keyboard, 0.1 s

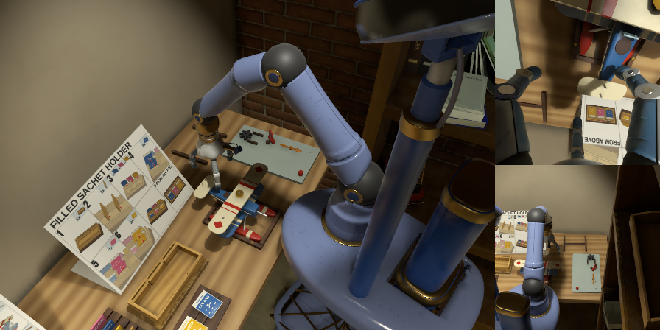R -153 948 854, -1 100 3, -73 1 -69, 122, tips 0 -68 147, 60 35 147, -60 35 147. Base. Camera 1075, -3 74 67, 100 5 0

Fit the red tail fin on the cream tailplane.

> d7 f1 w10 i1 e8 j1 x15 thumb 0 1 0 index -3 -2 0 middle 3 -2 0
